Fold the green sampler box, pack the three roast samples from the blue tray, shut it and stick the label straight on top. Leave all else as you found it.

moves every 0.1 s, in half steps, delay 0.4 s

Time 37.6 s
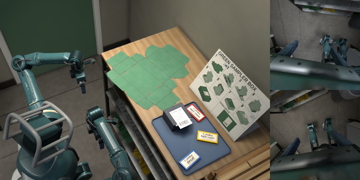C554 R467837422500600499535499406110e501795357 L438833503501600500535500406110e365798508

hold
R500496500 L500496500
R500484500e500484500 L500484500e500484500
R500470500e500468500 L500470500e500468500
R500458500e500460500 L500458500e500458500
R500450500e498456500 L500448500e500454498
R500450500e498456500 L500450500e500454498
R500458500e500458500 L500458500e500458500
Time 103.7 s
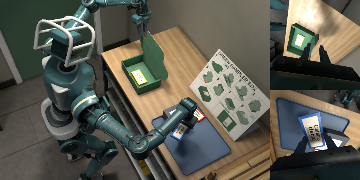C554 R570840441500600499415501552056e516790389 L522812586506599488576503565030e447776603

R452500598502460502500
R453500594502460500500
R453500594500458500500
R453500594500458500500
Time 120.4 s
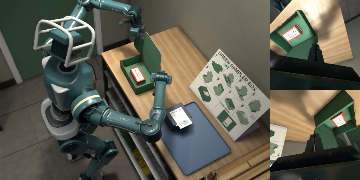C554 R547834515511579561402499519004e528787407 L518824578514599497525500597002e440777607

R483502518502564498500e512462589 L494508477504450488500
R483502520505560497500e506464598 L485514479508462477500
R481504515508550491500 L476522484513476468500
R481510507513540482500 L468530483519490458500
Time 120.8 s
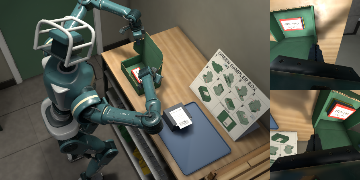C554 R542834517537579549420500559003e530780416 L517824573515599504478500598002e442773604

R482518499519524471500 L468536485521500457500
R483524493522510461490 L470538487520504463500
R483528489521504459500 L479532491512502478500
R487528490519500460500e504530563 L490520498503500492500
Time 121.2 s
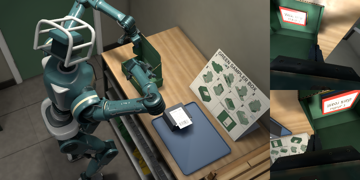C554 R538835521558575531452501588003e531774436 L514825569529594515450501587002e438769604

R493518495515500472500e500522549
R496508497508500485500 L497504504
L498502502
hold
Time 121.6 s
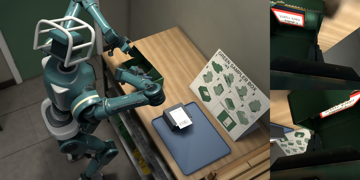C554 R534840520579551535461498592002e533778449 L509831565555578528452502588002e433769606

hold
L496498501498500502520
L492490499
L479470491500502502500
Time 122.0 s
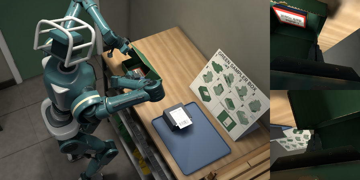C554 R532842519584538539459497591002e533780455 L508832565556578529452502588002e433769607

L470450487501506504500e468472497
L471438493504526511500
L479432503511546522500
L490432515512556526500
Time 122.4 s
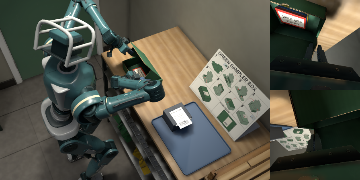C554 R533842519584538538460497591002e533781455 L507831565555578528452503588016e432769607

L499432520512560526500
L507434521512560526500
L518436517514560527532
L535450499514560527500
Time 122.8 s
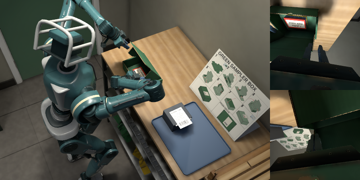C554 R533842519584538538460497592002e533781455 L501816564552583519475493597022e423765608

L552466480514558527500e573476463
L560482467514558527500e589478453
L559496461514560527500e593490450
L555510458512560524500e592498446
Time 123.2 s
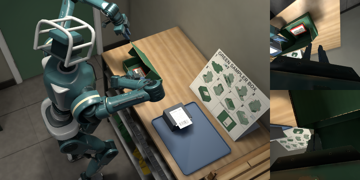C554 R533842519584538538460497592002e533781455 L503802568540592506521484596027e420765608

L549522457512556524500
L535538459511548520500
L517554460508538515500
L481556465505520507500
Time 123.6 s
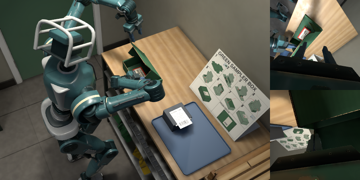C554 R533842519584538538460497592002e533780455 L516799561521598502565484575054e439761599

L452554468502506502500
L453562476
L476574488
L502570502
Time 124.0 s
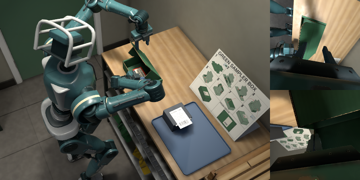C554 R533843519584538538460497592002e533781455 L522809552508600504587491549054e454764589

L517558511500500498500
R502498500 L520540513504500490500
L517524511508498485483
L509512508506498487500e494490499
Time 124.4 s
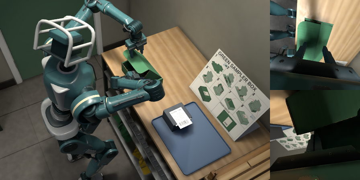C554 R532843519585537539459497591002e533781456 L515819547508600505587491548053e453768593

Le494490499
hold
hold
hold
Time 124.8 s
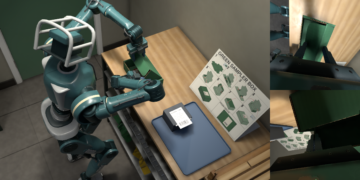C554 R533843519585538537461498592002e533781455 L519828550514599508587484547050e454771594

L498504500500500502497
hold
hold
hold
hold
